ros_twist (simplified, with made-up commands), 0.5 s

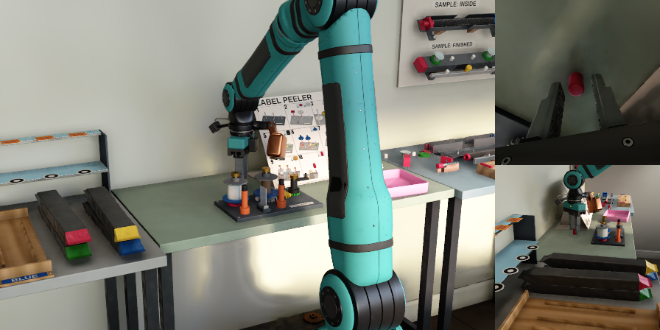R 637 153 32, 0 0 -100, 91 -42 0, 30. Camera -1042 405 568, 95 -15 -28, -16 -99 -1

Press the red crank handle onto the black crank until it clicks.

twist: {linear: {x: 0.000, y: 0.000, z: -0.008}, angular: {x: 0.00, y: -0.01, z: 0.00}}
gripper: {position: 0.030}
